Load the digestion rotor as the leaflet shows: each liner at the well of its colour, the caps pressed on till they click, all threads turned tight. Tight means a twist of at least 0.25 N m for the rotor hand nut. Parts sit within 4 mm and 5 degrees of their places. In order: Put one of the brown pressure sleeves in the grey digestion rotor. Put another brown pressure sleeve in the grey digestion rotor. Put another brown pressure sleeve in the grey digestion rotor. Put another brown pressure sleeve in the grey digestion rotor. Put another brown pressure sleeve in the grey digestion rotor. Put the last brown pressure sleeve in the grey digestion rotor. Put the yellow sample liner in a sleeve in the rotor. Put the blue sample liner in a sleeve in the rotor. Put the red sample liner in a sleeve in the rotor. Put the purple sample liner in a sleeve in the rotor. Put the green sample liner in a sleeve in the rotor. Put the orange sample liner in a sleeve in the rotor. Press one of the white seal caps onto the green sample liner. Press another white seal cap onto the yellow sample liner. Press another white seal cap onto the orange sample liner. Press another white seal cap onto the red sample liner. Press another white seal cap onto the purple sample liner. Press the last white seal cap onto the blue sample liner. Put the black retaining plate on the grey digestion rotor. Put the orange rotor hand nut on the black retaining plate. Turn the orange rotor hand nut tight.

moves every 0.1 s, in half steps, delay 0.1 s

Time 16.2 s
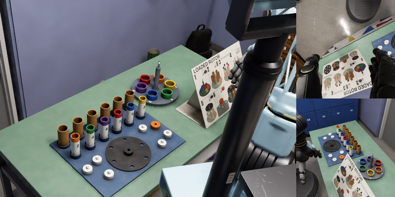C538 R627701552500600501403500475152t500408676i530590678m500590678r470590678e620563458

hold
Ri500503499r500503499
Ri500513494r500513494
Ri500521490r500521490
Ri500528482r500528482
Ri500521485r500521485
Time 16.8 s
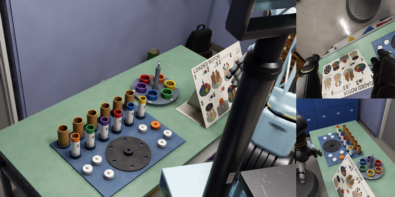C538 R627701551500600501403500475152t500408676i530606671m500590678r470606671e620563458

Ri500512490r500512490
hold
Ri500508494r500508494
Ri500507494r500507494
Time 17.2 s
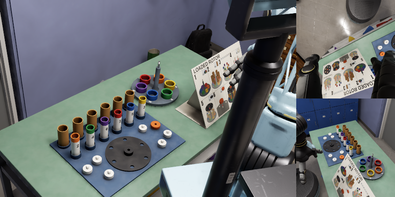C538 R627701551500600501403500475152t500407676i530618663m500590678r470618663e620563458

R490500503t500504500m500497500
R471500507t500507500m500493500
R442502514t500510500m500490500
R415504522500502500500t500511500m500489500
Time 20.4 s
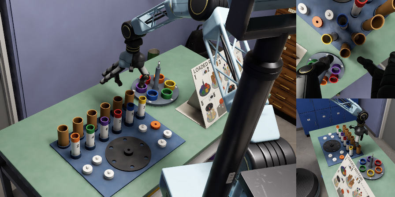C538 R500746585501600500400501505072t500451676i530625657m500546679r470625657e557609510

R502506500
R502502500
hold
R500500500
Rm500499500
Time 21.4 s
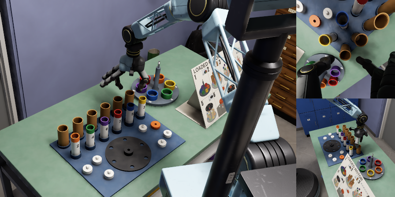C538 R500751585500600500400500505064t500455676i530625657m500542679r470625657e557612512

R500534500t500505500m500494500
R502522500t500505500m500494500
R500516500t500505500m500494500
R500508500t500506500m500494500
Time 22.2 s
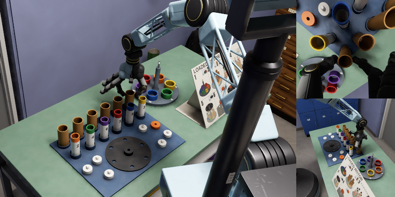C538 R500760585500600500400500505041t500465676i530625657m500529679r470625657e556617515

Rt500507498i500497502m500488496r500497502
Rt500512496i500494505m500479492r500494505
R500492500t500516495i500493506m500475491r500493506
R500478500i500492506r500492506
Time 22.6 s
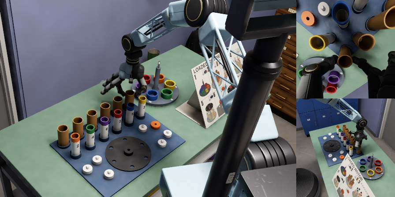C538 R500760585500600500400500505037t500467676i530621660m500527678r470621660e556617515

R502454500t500516495i500492506r500492506
R506430503i500492506r500492506
R523418512500496500500i500492505r500492505
R546420525498494500500i500492505r500492505
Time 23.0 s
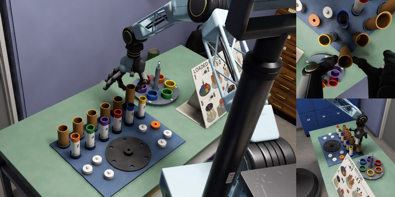C538 R501749585499600500400499505037t500468675i530612667m500527678r470612667e557612512

R571438539498492500500i500492505r500492505
R586460549500490502500i500492505r500492505
R593478551500488502500i500492505r500492505
R597482552498488500500
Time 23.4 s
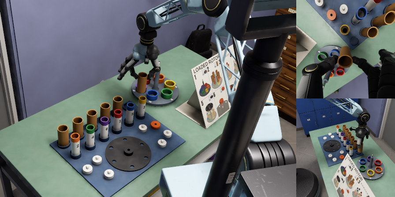C538 R516738594499600500400499498036t500468675i530603673m500527678r470603673e568606511

R597484552498490500500
R595484554500490500500
R593496551500490500500e561520516
R590512549500492500500
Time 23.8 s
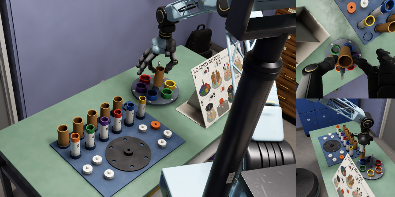C538 R536734605499600500401499490036t500468675i530598675m500527678r470598675e580608514

R569532537500494500500
R534546517
R506546503
R498536500
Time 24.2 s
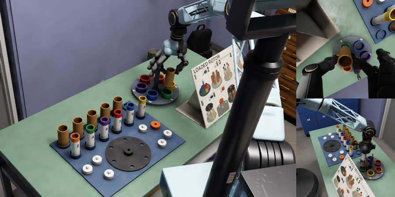C538 R548742611498600499401498486036t500468675i530598675m500527678r470598675e588615519

R500522500
R502512500
R500506498
hold
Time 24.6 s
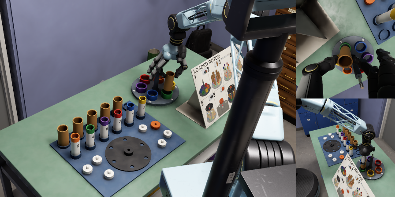C538 R548746611499600499401499486036t500468675i530598675m500527678r470598675e588618520

hold
R500500500
R498508498502500500500
R498516496502500498500
R498518496
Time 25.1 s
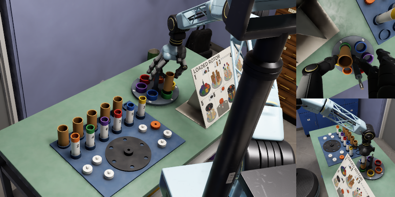C538 R548747611499600500401499486036t500468675i530598675m500527678r470598675e588618520

R500520500
R500522500
R500524500
R500526500
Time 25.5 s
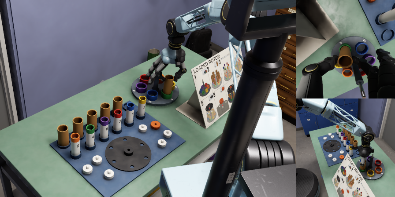C538 R548752611499600500401499486036t500468675i530598675m500527678r470598675e587620521

R500528500
R500524498
R500516498
hold
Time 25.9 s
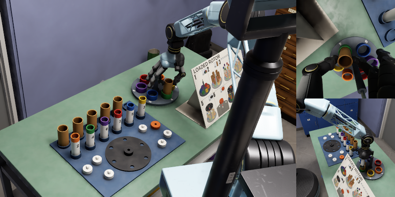C538 R548757611499600500401500486036t500468675i530598675m500527678r470598675e586623523

R500506500
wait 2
Rt500511497m500481494
R500504498t500504499m500493498
Rt500499500m500500501
R500502500m500501500
R500490500t500499500
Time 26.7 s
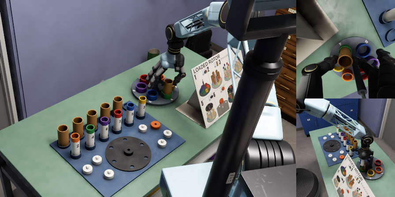C538 R548758611499600501401500486039t500466675i530598675m500529678r470598675e586623523

R500474498t500499500m500501499
R496448496t500497500m500502500
R489428493500502500500t500493500i500509495m500508500r500509495
R468422481500504500500t500489500i500515491m500511500r500515491
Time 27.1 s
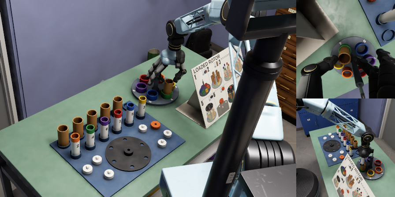C538 R547750610499600501401499486043t500465675i530598675m500531678r470598675e586620521

R445432464500504500500t500488500i500516490m500513500r500516490
R424448452500506500500t500490501i500514490m500510500r500514490
R415464445498508500500i500512491r500512491
R411478443498508498500t500498500i500510492r500510492
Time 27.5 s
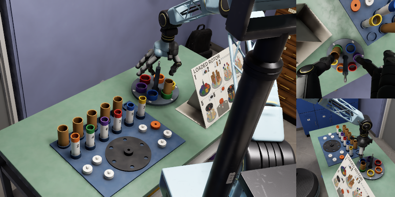C538 R535737602499600501400499490067t500453676i530616664m500544678r470616664e582608515

R411482443498508498500i500507494r500507494
R411482443498508500500
R411482443500508500500
R411482443500508500500i500502498r500502498
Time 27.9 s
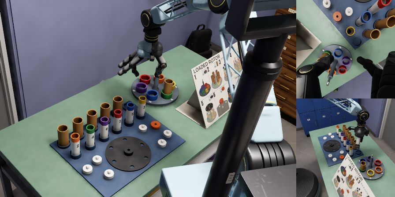C538 R516733590500600501400500497070t500452676i530623659m500545678r470623659e571602509

R411484441498508500500
R411490441498508500500
R415500445500508500500i500503497r500503497
R424528452500506500500
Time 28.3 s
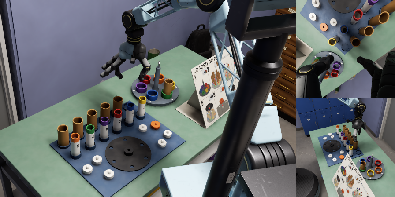C538 R497731578500600500400500503070t500452676i530623659m500545678r470623659e560598504

R441556462500504500500
R468566479
R489556493
R500540498500500502500
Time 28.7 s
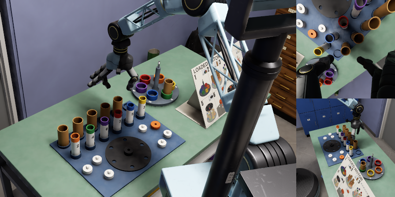C538 R487742571501600500400501505070t500452676i530622659m500545678r470622659e551602503

R502526500
R500516500
R500510500
hold
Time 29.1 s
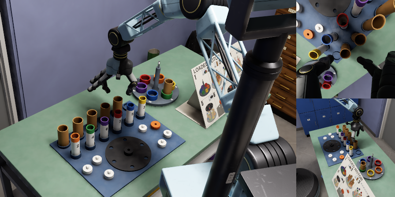C538 R487747571500600500400500505070t500452676i530622659m500545678r470622659e550606505

R502502500
hold
hold
R500510500t500502500i500502498m500498500r500502498
R502524498t500505500m500495500
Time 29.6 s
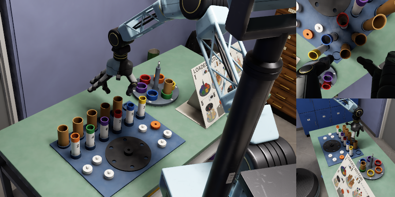C538 R487747571500600500400500505070t500452676i530622659m500545678r470622659e550606505

R502540498
R500546500t500505500i500503497m500495500r500503497
R500542500t500505500m500495500
R500530500t500505500m500495500
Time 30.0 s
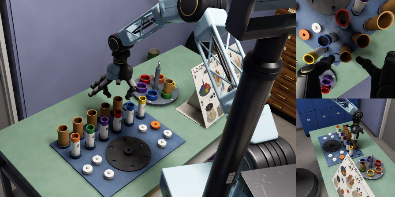C538 R487755571500600500400500505061t500456676i530621660m500541678r470621660e548610508

R500520498t500505500m500495500
R500512500t500505500m500494500
R500506500t500505500m500494500
Rt500505500m500494500
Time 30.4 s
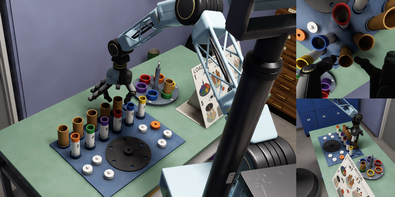C538 R487760571500600500400500505051t500461676i530621661m500535678r470621661e547613509

Rt500505500m500494500
Rt500505500m500494500
Rt500505500m500494500
Rt500503499m500494498
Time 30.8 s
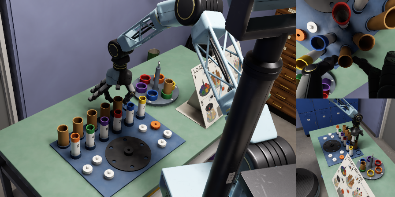C538 R487760571500600500400500505040t500466676i530621661m500530679r470621661e547613509

R502498500t500508498i500501499m500485495r500501499
R500486500t500514495i500497503m500477491r500497503
R500470500t500516495i500493505m500476491r500493505
R500444500t500517495i500492506m500476492r500492506
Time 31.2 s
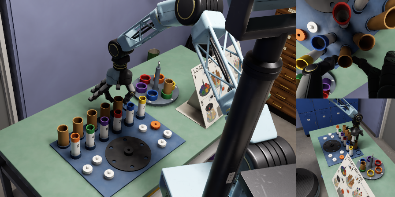C538 R487759571500600500400500505037t500467676i530619662m500528678r470619662e547613509

R504424500500502500500i500492506r500492506
R510406503498504500500i500492505r500492505
R519398508498508500500i500493505r500493505
R537398516500514500500t500515496i500496502r500496502
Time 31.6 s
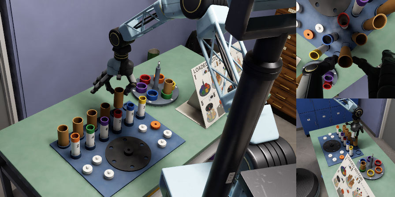C538 R488744571500600500400500507037t500468675i530610669m500528678r470610669e551604504

R552408521500518500500i500496502r500496502
R571428529498518500500i500499501r500499501
R587450539498520500500i500496502r500496502
R594472543498520500500
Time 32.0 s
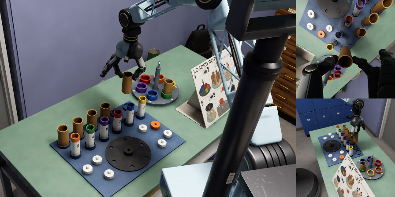C538 R498725575500600500402500518037t500468675i530605672m500528678r470605672e559594499

R598486546500520500500i500501499r500501499e551496509
R595494552500520500500
R593496559500520500500
R586496567500520500500
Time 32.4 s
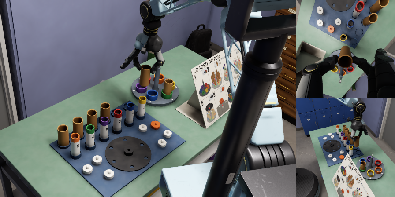C538 R518721585499600500405499532037t500468675i530600675m500528678r470600675e570592500

R579496572500520500500
R575494580500520500500
R568496585500520500500
R559500590500520498500
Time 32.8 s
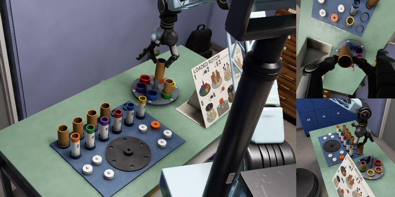C538 R535720601499600500411499546037t500468675i530602674m500528678r470602674e576598506

R555508594502520498500
R551524589502518500500
R546544581502516500500
R534572562502512500500
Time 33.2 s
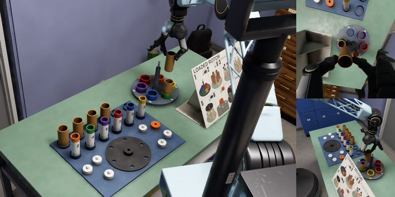C538 R547722620499600500418499558037t500468675i530602674m500528678r470602674e579612516

R520588540502508500500
R510582519
R503564506
R500544500
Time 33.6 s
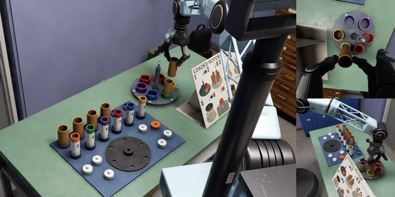C538 R553738630499600499423500563037t500468675i530602674m500528678r470602674e579628525

R498530498
R500516498
R500508498
R500504500
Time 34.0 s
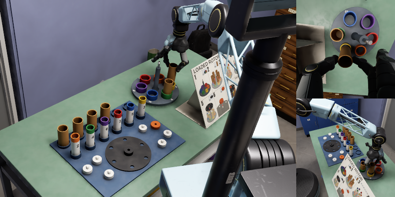C538 R553746630499600500422499563037t500468675i530602674m500528678r470602674e579632526

hold
hold
hold
R498506500500502498500
R496514502500502496500
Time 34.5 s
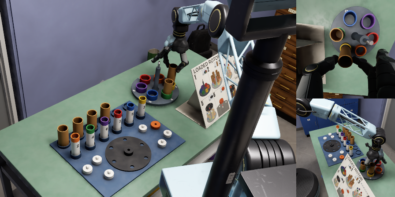C538 R553746630499600500422499563037t500468675i530602674m500528678r470602674e579632526

R496520500
R498522500
R502522500
R500524500
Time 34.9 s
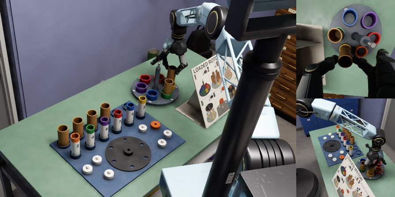C538 R552750630501600500423500564037t500468675i530602674m500528678r470602674e577634527

R500526500
R500526500
R500522500
R500516500
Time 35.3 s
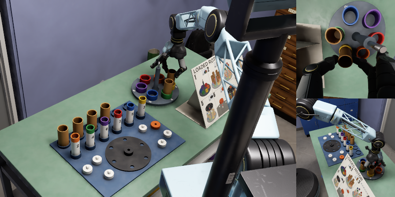C538 R552755630501600500423500564037t500468675i530602674m500528678r470602674e577638528

hold
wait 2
Rt500508498i500503498m500487496r500503498
Rt500500501i500501500m500499500r500501500
Rt500499500m500501500
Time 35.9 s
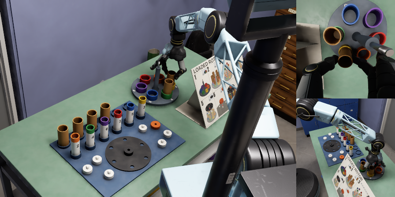C538 R552757630501600501423500564037t500468675i530602674m500528678r470602674e577639528

R500498498t500499500
R500486500m500501500
R500468500t500499500m500501500
R498440498500498500500t500495500i500505497m500506500r500505497
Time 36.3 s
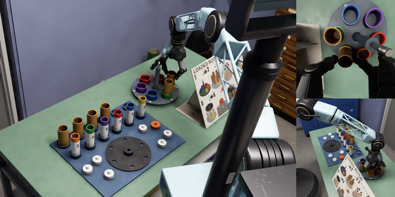C538 R552756630501600501423500564041t500466676i530603674m500530678r470603674e577638528

R494416495t500490500i500513491m500510500r500513491
R487400489500494500500t500488500i500516489m500512500r500516489
R476396478500492500500t500488500i500513490m500511500r500513490
R458406462500488498500t500492500i500510492r500510492
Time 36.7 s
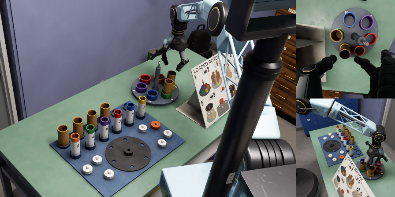C538 R551741629501600501421500562056t500459676i530613667m500538678r470613667e577628524

R441422446500484498500t500496500i500507494r500507494
R428450433500480498500
R421472426500480500500i500502498r500503497
R415492423500480500500i500502498
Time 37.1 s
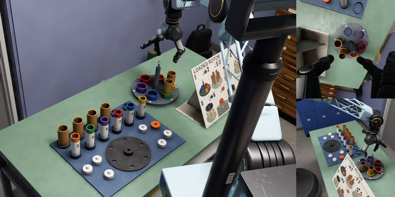C538 R540724618501600503415500553070t500452676i530623659m500545678r470623659e573611515

R415502423500480498500i500503497
R415506421500482498500
R415506421500482500500i500504496
R415506421500480500500
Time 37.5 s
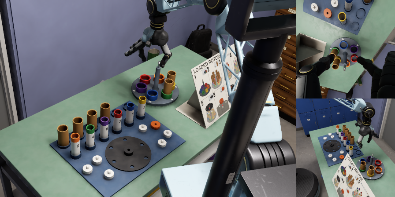C538 R522724602502600504408500540070t500452676i530622660m500545678r470624657e566601507

R415506423502480500500e471474473
R413506421502480500500
R415506423502480500500
R415506421500480500500
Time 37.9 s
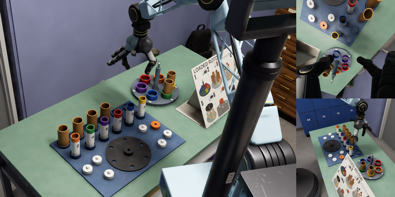C538 R504725585501600505404500527070t500452676i530622659m500545678r470625657e560595501

R415508421500482500500
R417508424502482500500
R419516424502484500500
R426538432500488500500
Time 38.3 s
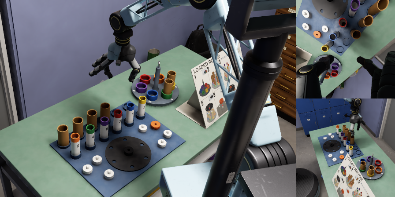C538 R487727569501600507401500513070t500452676i530622659m500545678r470625657e551592495

R439564446500490500500
R465574468
R487568487
R500550498
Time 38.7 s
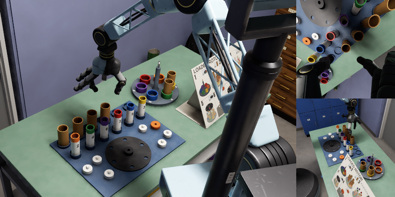C538 R474738557501600507400500506070t500452676i530622659m500545678r470625657e542596494

R502534500
R500520500
R500510498
R500504500
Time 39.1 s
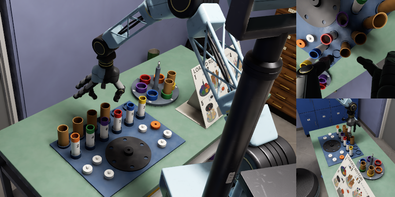C538 R474747557500600507400500506070t500452676i530622659m500545678r470625657e539601496

hold
hold
hold
R502512500t500504500i500503497m500496500
R504526500t500505500m500495500
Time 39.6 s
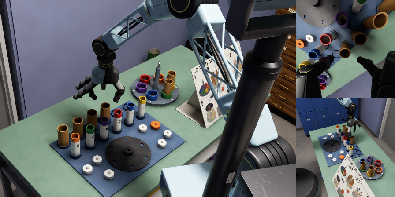C538 R474747557500600507400500506070t500452676i530622659m500545678r470625657e539601496

R504542502t500505500m500495500
R502546502t500505500m500495500
R502542500t500505500m500495500
R500532500500500500500t500505500m500494500
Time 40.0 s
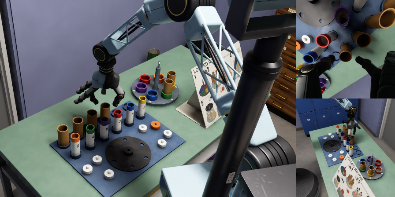C538 R474755557500600507400500506061t500456676i530621660m500540678r470625657e537605499

R500520500t500505500m500494500
R502512500t500505500m500494500
R502506500t500505500m500494500
Rt500506500m500494500
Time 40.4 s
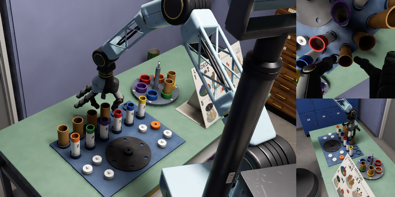C538 R474760557500600507400500506049t500461676i530621660m500534678r470625657e536608500

Rt500506500m500494500
Rt500506500m500494500
Rt500503499m500495498
Rt500508497i500501499m500486495r500495504
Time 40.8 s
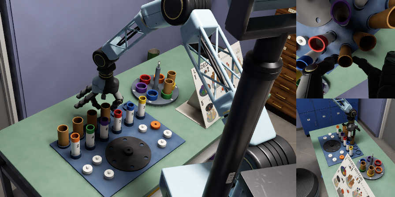C538 R474760557500600507400500506040t500466676i530621660m500529679r470625657e536609500

R500498500t500514496i500497503m500478492r500493506
R500486500t500516495i500493505m500476491r500493506
R500468500t500516495i500492506r500492506
R502446502i500492506r500492506
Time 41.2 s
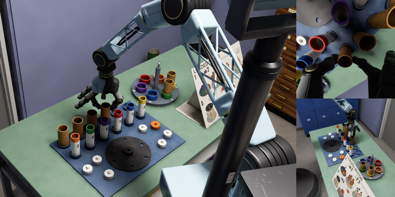C538 R474759557500600507400500506037t500467676i530618663m500528678r470619662e536608500

R505428511i500492505m500476492r500492506
R510422537i500492505r500492505
R516430564r500492505
R523454589i500493504r500492505
